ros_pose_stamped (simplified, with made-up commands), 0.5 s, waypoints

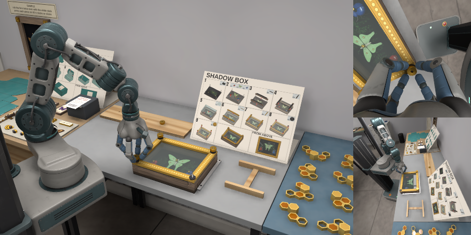R 326 -44 85, 0 0 -100, -52 85 0, 30, tips 0 -25 157, 25 0 157, 0 24 158, -25 0 157. Base. Camera -345 -940 846, 62 62 -48, 69 -72 -4
pose: {position: {x: 0.3258, y: -0.0440, z: 0.0849}, orientation: {x: 0.272, y: -0.962, z: -0.001, w: 0.000}}
gripper: {position: 0.0303}
thumb: {thumb_x: 0.0000, thumb_y: -0.0248, thumb_z: 0.1574}
index: {index_x: 0.0249, index_y: 0.0000, index_z: 0.1572}
middle: {middle_x: 0.0000, middle_y: 0.0245, middle_z: 0.1576}
ring: {ring_x: -0.0247, ring_y: 0.0000, ring_z: 0.1574}
base: {forward: 0.0000, left: 0.0000, turn_left: 0.000}

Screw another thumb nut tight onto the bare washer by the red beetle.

pose: {position: {x: 0.3258, y: -0.0438, z: 0.0827}, orientation: {x: 0.259, y: -0.966, z: -0.002, w: 0.001}}
gripper: {position: 0.0201}
thumb: {thumb_x: 0.0000, thumb_y: -0.0198, thumb_z: 0.1575}
index: {index_x: 0.0209, index_y: 0.0000, index_z: 0.1572}
middle: {middle_x: 0.0000, middle_y: 0.0195, middle_z: 0.1576}
ring: {ring_x: -0.0197, ring_y: 0.0000, ring_z: 0.1574}
